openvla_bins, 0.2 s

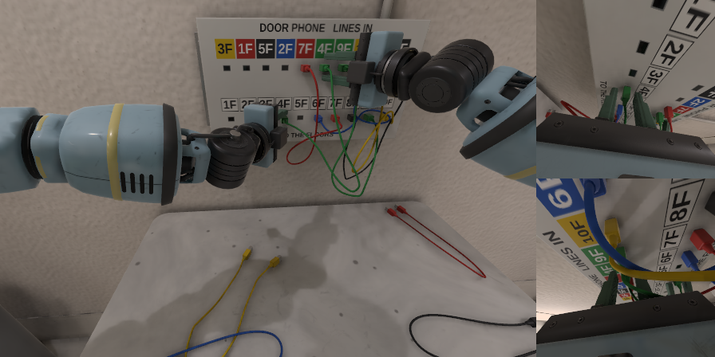R 125 -223 448, -56 -42 71, 1 86 51, 28. L 30 -127 498, 43 -46 77, 0 -86 -51, 28. Base. Head 2 31. Camera 1206, 0 -86 -51

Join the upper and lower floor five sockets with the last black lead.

128 128 128 128 128 128 65 128 128 128 128 128 128 65 128 128 128 128 128
